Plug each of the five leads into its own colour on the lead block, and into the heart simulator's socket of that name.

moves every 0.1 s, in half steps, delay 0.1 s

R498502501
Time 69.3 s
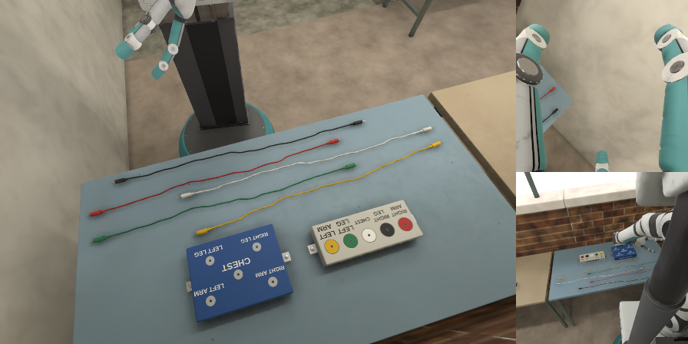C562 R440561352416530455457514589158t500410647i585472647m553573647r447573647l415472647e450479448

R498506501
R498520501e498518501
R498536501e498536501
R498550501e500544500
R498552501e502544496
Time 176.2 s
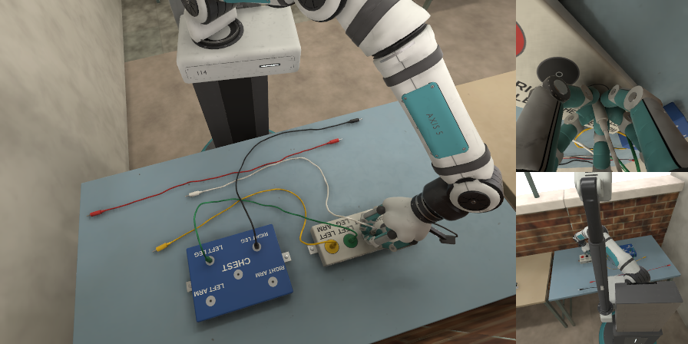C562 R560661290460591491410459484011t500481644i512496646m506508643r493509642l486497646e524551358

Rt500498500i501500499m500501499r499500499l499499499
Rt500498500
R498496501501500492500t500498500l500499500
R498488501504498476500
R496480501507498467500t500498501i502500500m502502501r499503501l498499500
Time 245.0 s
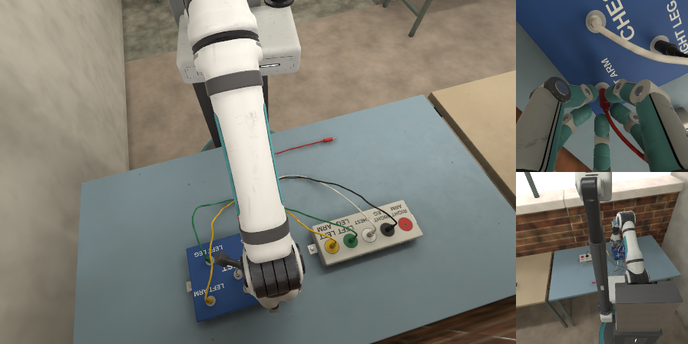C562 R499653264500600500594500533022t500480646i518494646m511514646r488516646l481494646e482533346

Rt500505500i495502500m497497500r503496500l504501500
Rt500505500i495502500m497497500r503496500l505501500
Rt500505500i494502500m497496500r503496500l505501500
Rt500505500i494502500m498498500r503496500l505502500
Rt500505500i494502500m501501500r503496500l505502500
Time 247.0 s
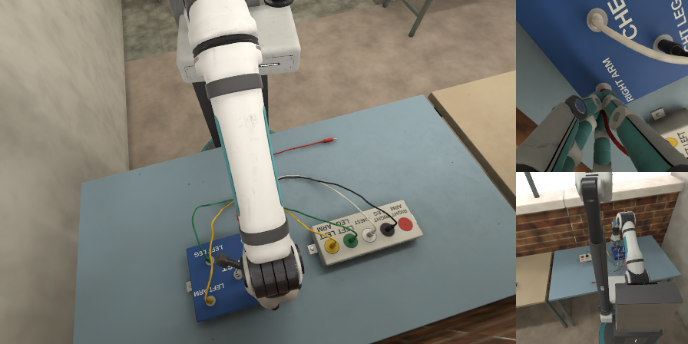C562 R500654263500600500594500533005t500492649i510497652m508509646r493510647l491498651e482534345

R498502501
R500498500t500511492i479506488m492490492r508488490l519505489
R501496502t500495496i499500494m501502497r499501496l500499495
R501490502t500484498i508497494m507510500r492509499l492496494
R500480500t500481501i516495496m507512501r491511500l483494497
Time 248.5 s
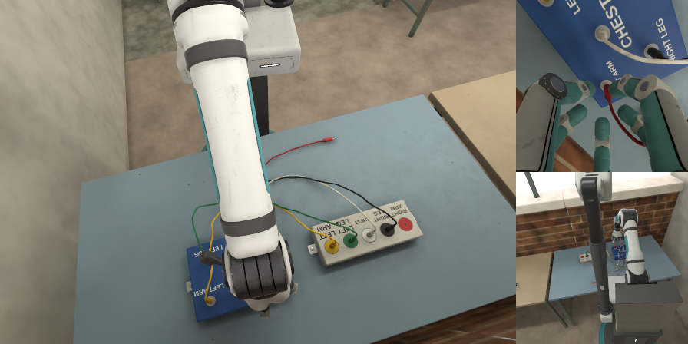C562 R495643263500600501594500533036t500474647i525492647m516522647r485521647l475492647e479529349

hold
hold
R505508503t500501500i498501500m499498500r501499500l502501500
R511514504t500502500r501498500
R517524505497500500500t500508497i488504495m493490495r507490495l511504495
R518530504t500501500i498500500m499498500r501499500l502500500
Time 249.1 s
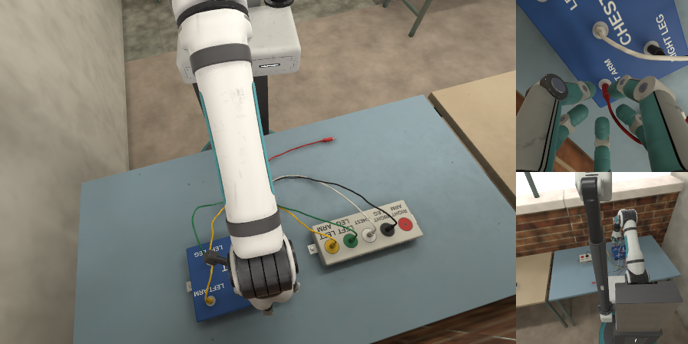C562 R497645264500600500594500533033t500476647i523493647m514520647r486520647l477493647e480529349

R514534504t500503499i496501498m497496498r502497498l504501498
R507534502t500509495i487504493m492489493r508489493l513504493
R502528503t500501500i499500500m499499500r500499500l501500500
R500520503t500504498i493502497m496494497r504494497l507502497
R498510501t500494504i509497505m506508505r495507505l491497505
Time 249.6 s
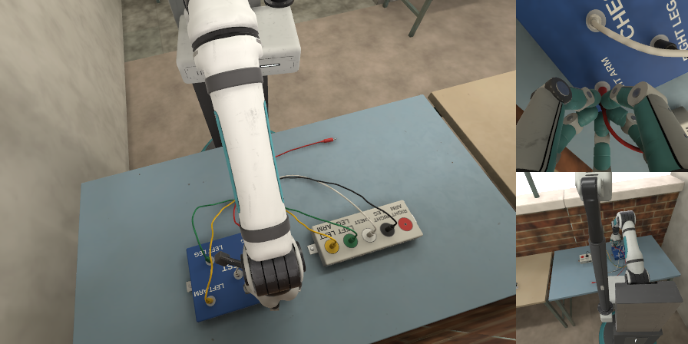C562 R500653264500600500594500533014t500483644i513495643m508511643r491512643l487496643e482533346

R498504501
hold
Rt500500501i501500501m500500501r499501501l499500501
Rt500505500i496502500m497496500r502497500l504502500
Rt500506500
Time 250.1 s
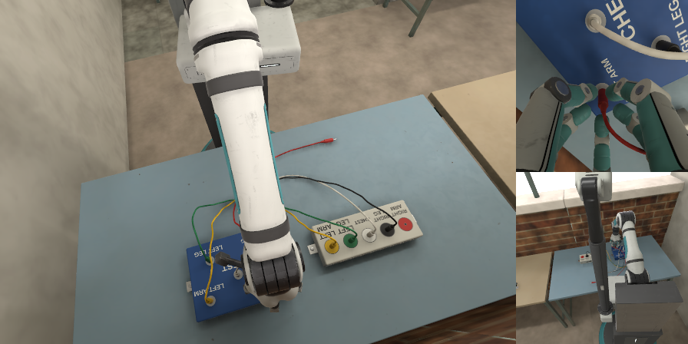C562 R500654264500600499594500533025t500479647i519493647m512516647r488517646l481494647e482533346

Rt500506500i495502500m497496500r503496500l505501500
Rt500506500i495502500m497496500r503496500l505501500
Rt500506500i495501500m497496500r503496500l505501500
Rt500506500i495502500m497495500r503496500l505502500
Rt500506500i495502500m499499500r503496500l505502500
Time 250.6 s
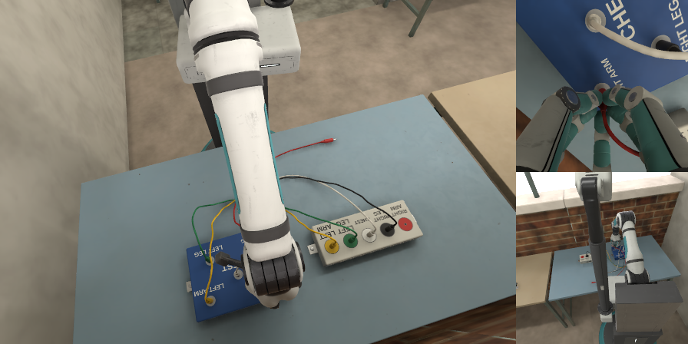C562 R500654264500600499594500533010t500488647i512496647m508511647r492511647l487496647e482533346

Rt500503499i494502499r503496499l506502499
Rt500501498i493502501m500500499r500499499l508502501
Rt500504498i496500498m498497499r502497499
Rt500510496i489503493m493491495r506491495l510503493
Rt500510496m494491495
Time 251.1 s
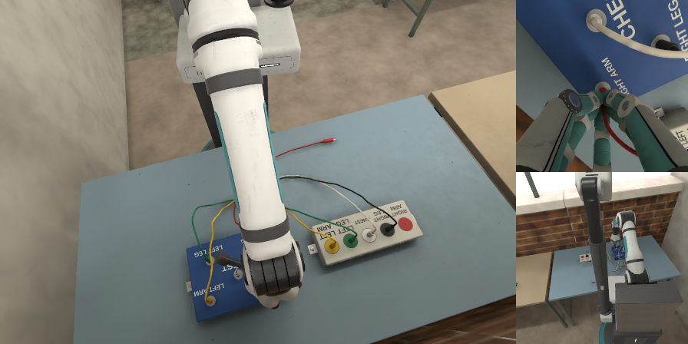C562 R500653264500600499594500533008t500490648i511498649m507511648r493510648l490498651e482533346

R500510503i489502493m494492495r506492495l510502492
R500516503t500507496i489502493m494491494r506491494l509503493
R500522503t500508495i488503492m493490493r507491493l510503493
R498528504t500507497i490502495m494492495r506492495l508502495
R498532504
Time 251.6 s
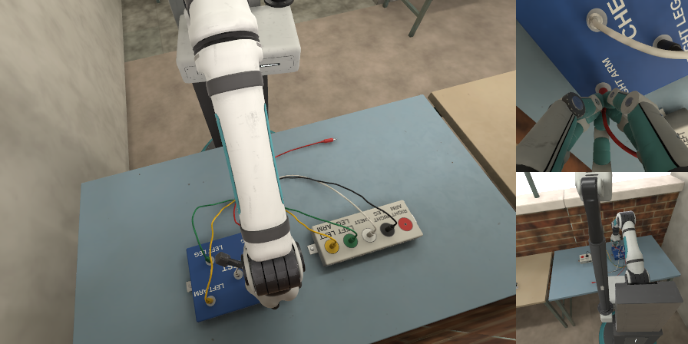C562 R500654264500600499594500533003t500493647i510498647m507509647r494508647l492498647e482534346

R500528503
hold
hold
R500514503
R498500501t500507496r505493495
R500498500t500501497i496500496m498497497r502498497l503500497
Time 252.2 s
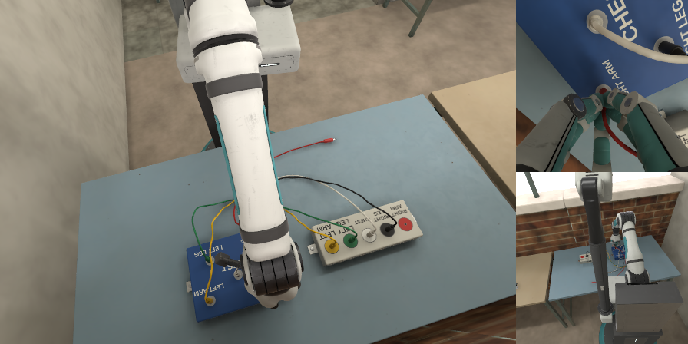C562 R499655264500600499594500533003t500493648i509498648m507509647r494508647l492498647e482534346

R500496500t500489500i507497498m503506499r496506499l492497499
R500488500t500483500i514495499m507511500r492512500l485495500
R498480501t500484500i515495500m508512500r492512501l484495501
R494470502m508511501l489497501
R490460503i505498501m506509501
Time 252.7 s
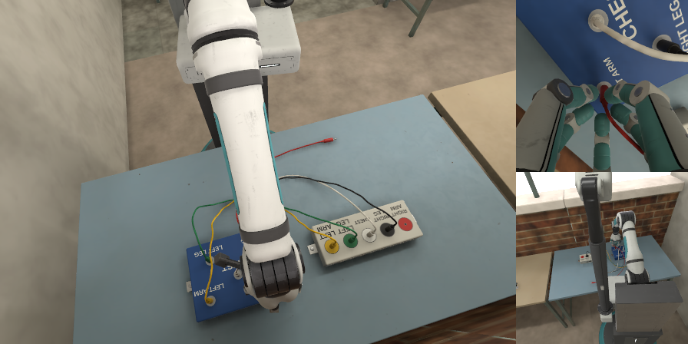C562 R499652263500600499594500533026t500478647i520494646m512516646r488517646l481494646e482533346

R480460503r499501500
R474470503
R480486500m499499500
Rm498497500
hold
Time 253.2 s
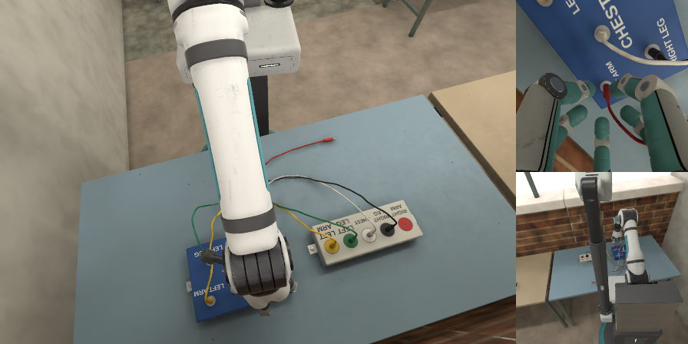C562 R495644264500600499594500533038t500474647i525492647m518524647r485521647l475492646e479528349

R500500503m498498500
hold
hold
hold
R501484507490506497500
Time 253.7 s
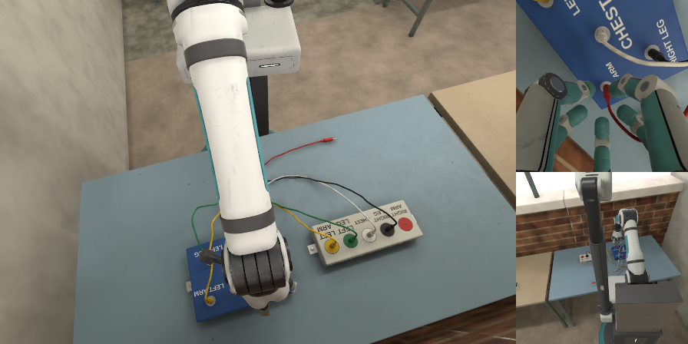C562 R495644264500600499594500533035t500474647i525492647m515521647r485521647l475492646e479528349

R504466515478512495500
R512456531471522492500
R519458546470534488500
R525462557474546483500
R528468565480554478500
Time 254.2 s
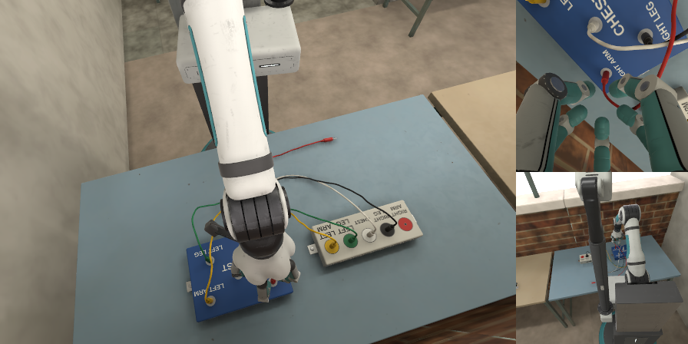C562 R498636269504598480599499517035t500474647i525492647m515521647r485520647l475492646e478515362

R530476568486556476500
R530480570489556473500
R533486571495556471500
R533490571499556470500
R532494569505556471500
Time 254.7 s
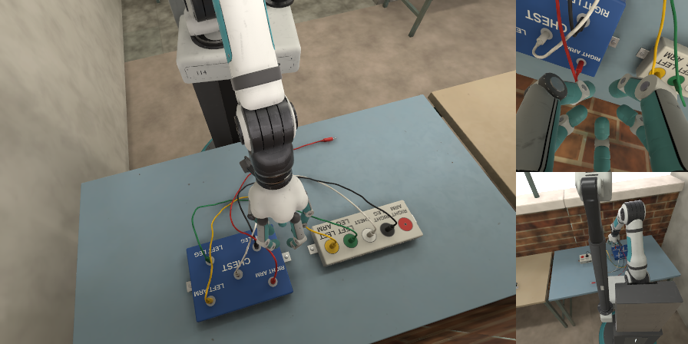C562 R506628286511592463592476468035t500474647i525492647m515521647r485521647l475492646e478503382

R532496569509556470500
R533498568512556470500
R533500568513556472500
R535504570516556472500
R533506568517556474500
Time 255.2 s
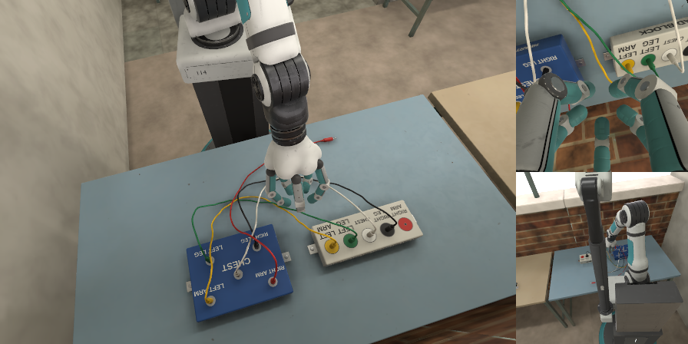C562 R515627305516591463554460426035t500474647i525492647m515521647r485521647l475492646e477499395

R533508568519556475500
R533510568520556477500
R533512568521556478500
R533514568522556480500
R533516568524556481500
